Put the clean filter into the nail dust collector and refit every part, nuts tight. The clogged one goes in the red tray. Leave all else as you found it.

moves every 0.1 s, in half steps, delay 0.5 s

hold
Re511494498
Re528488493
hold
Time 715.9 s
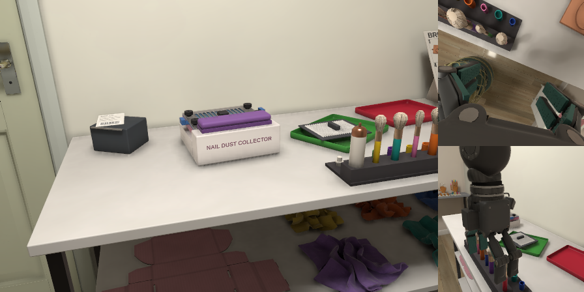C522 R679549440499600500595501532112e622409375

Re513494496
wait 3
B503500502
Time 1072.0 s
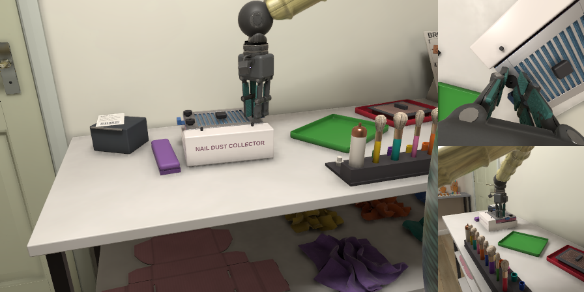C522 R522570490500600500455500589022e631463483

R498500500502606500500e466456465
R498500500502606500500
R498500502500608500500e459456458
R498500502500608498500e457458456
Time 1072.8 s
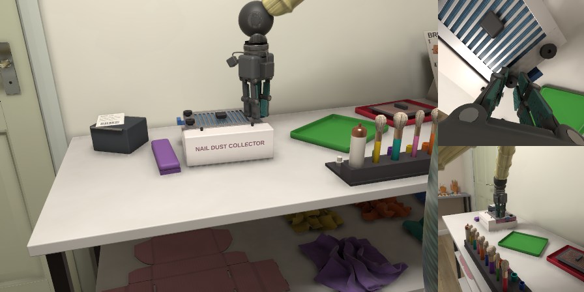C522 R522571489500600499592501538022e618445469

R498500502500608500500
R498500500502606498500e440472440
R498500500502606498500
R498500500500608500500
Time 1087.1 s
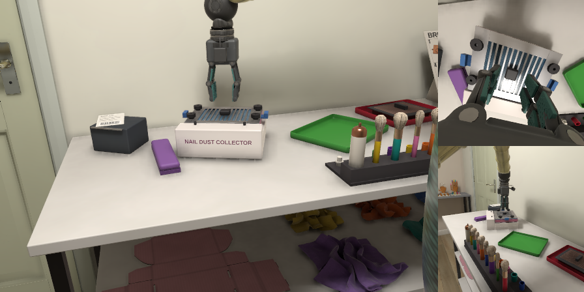C522 R501564503500600500599500484043e596446462

hold
hold
R500498500500500500478
hold
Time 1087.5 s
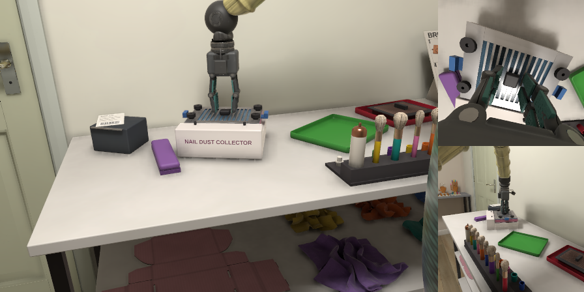C522 R501571504500600500599500484042e594449463

hold
hold
hold
hold
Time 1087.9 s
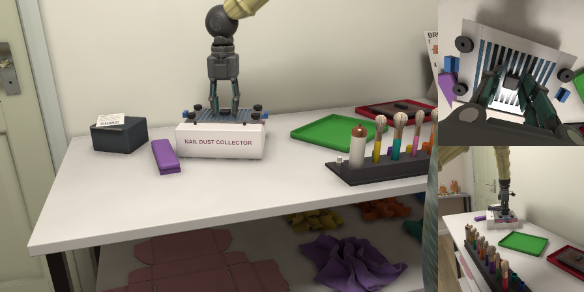C522 R501572503500600500599500484038e593449463

R498500498500490500500
R497500493500480500500e510510512
R497500491500474500500
R499500492500474500500
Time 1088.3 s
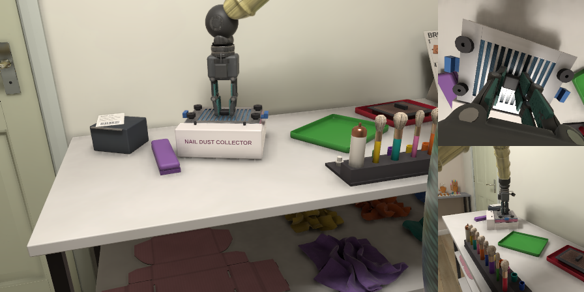C522 R501572503500600500599500484028e593449463

R497500491500472500500
R495500491500472500500
R497500491500474500500
R499500492500474500500
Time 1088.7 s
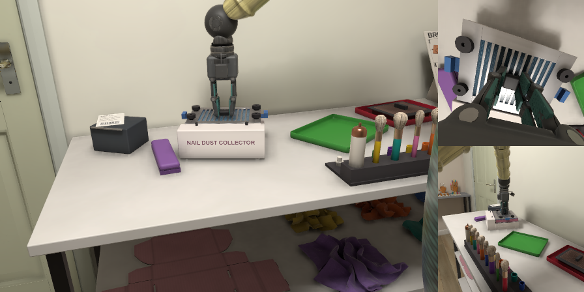C522 R500572503500600501600500495028e595450465

R497500491500474500500
R497500493498476500500
R499500496498484500500
hold
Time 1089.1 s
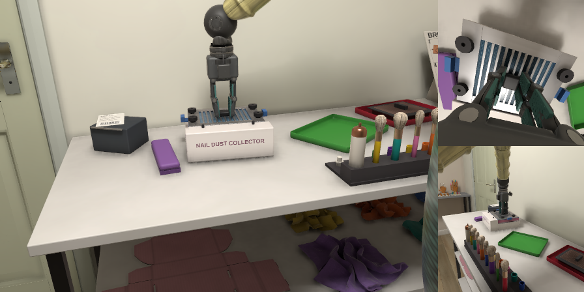C522 R500572501500600501599500515028e596451466

hold
R500500498500498500510
hold
hold
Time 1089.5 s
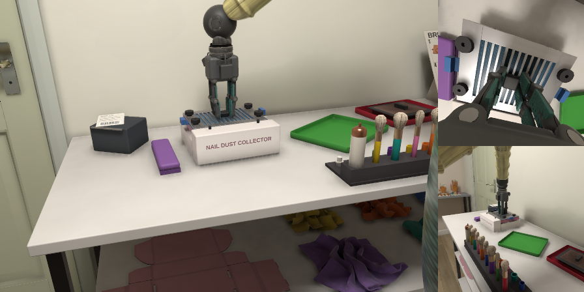C522 R500572500500600500596500530028e597452467

hold
R500498500
R500488500e508500503
R498476498500498500500
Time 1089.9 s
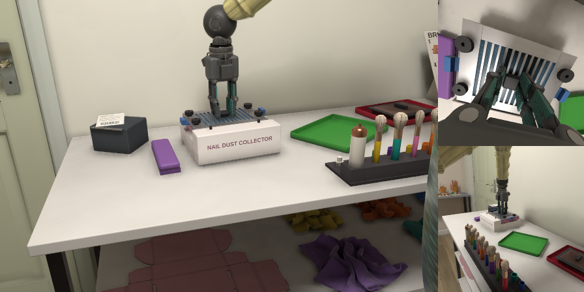C522 R500572499500600501595500530038e597452467

R497466495500492500500
R491460492500480500503
R479470482500452500500
R468488472500428500500e499522516
R463498467500416498500e494534521
